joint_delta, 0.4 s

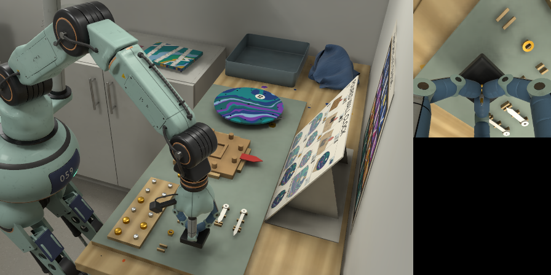R joints 17 40 77 3 55 -124, 559 -179 76, 2 0 -100, -26 97 -1, 3, tips 0 -10 132, 8 4 132, -8 5 132. Torso joints 265. Base. Camera 815 -820 836, -28 77 -58, 94 35 2

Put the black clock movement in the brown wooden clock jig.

R417434609486458589497t500504498i495497496m506497496
